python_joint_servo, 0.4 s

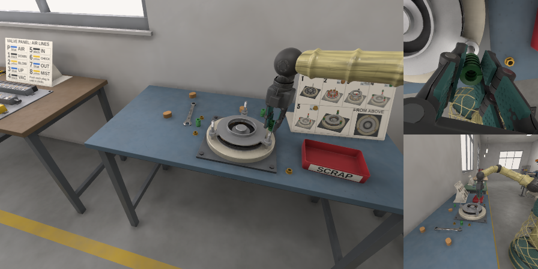R joints 143 65 36 109 -72 -81 -91, 655 -458 168, -1 -1 -100, -83 -56 1, 21. Torso joints 568. Base. Camera 133 -25 609, 75 -22 -62, -28 -96 0
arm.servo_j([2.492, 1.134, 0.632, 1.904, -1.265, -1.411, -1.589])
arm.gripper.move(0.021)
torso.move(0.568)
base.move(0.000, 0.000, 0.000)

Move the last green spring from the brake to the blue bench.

arm.servo_j([2.519, 1.176, 0.620, 1.820, -1.270, -1.471, -1.768])
arm.gripper.move(0.000)
